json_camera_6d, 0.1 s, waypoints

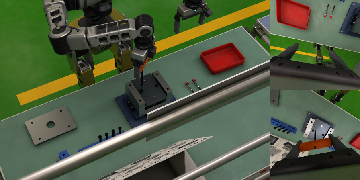R 28 -89 1575, -2 61 80, 40 -73 56, 89. L 227 -269 1768, -2 60 80, -88 36 -29, 110. Base. Camera 2374, 2 -60 -80
{"right": {"position": [0.028, -0.089, 1.575], "rotation": [-0.918, -0.326, 0.225, 0.395, -0.726, 0.563], "gripper": 0.089}, "left": {"position": [0.227, -0.269, 1.768], "rotation": [0.466, 0.711, -0.527, -0.885, 0.361, -0.295], "gripper": 0.110}, "base": [0.000, 0.000, 0.000]}

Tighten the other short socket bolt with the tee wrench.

{"right": {"position": [0.027, -0.080, 1.573], "rotation": [-0.918, -0.326, 0.226, 0.396, -0.726, 0.563], "gripper": 0.079}, "left": {"position": [0.226, -0.269, 1.768], "rotation": [0.466, 0.711, -0.527, -0.884, 0.359, -0.298], "gripper": 0.110}, "base": [0.000, 0.000, 0.001]}
